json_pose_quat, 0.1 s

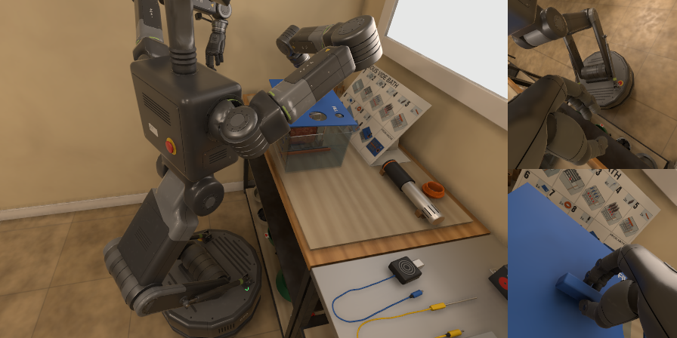R 487 -59 256, -1 0 -100, 82 -58 0, 11, tips 15 32 124, 24 58 125, 7 58 125, -10 43 56, -22 42 51. L 381 400 249, 19 10 -98, 85 49 21, 32, tips 14 -24 124, 23 -70 125, 6 -70 125, -10 -40 66, -22 -39 59. Base. Camera -330 -619 719, 52 54 -66, 74 -67 4
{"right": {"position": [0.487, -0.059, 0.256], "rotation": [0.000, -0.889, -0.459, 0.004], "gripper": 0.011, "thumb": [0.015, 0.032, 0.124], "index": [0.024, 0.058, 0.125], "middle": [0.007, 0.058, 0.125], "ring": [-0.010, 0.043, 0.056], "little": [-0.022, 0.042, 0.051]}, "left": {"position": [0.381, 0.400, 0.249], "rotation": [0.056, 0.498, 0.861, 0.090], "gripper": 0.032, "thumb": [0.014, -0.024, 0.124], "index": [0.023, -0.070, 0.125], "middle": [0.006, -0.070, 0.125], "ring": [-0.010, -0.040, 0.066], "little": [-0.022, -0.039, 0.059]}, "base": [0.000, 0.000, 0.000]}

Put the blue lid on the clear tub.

{"right": {"position": [0.491, -0.049, 0.237], "rotation": [0.000, -0.868, -0.497, 0.000], "gripper": 0.000, "thumb": [0.016, 0.052, 0.117], "index": [0.022, 0.048, 0.122], "middle": [0.005, 0.049, 0.121], "ring": [-0.011, 0.043, 0.056]}, "left": {"ring": [-0.010, -0.040, 0.065], "little": [-0.021, -0.040, 0.059]}}
